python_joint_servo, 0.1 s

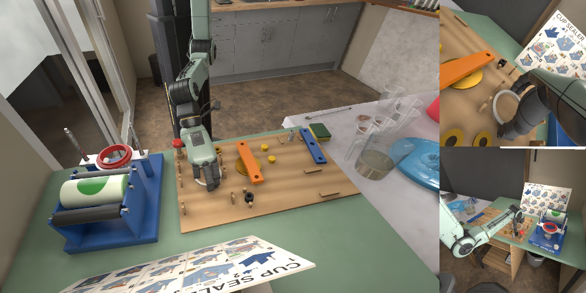R joints 44 2 95 17 -63 -28, 489 -296 807, 1 -1 -100, 95 -32 1, 92, tips 19 -2 149, 30 108 150, 9 111 149, -13 48 80. Torso joints 720. Camera 851 -519 1328, -57 44 -69, 62 79 -1
arm.servo_j([0.766, 0.035, 1.660, 0.294, -1.104, -0.494])
arm.gripper.move(0.092)
arm.move_thumb(0.019, -0.002, 0.149)
arm.move_index(0.030, 0.108, 0.150)
arm.move_middle(0.009, 0.111, 0.149)
arm.move_ring(-0.013, 0.048, 0.080)
torso.move(0.720)

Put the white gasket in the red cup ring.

arm.servo_j([0.766, 0.037, 1.651, 0.295, -1.101, -0.496])
arm.gripper.move(0.074)
arm.move_thumb(0.019, 0.003, 0.149)
arm.move_index(0.030, 0.103, 0.150)
arm.move_middle(0.009, 0.107, 0.150)
arm.move_ring(-0.013, 0.048, 0.079)
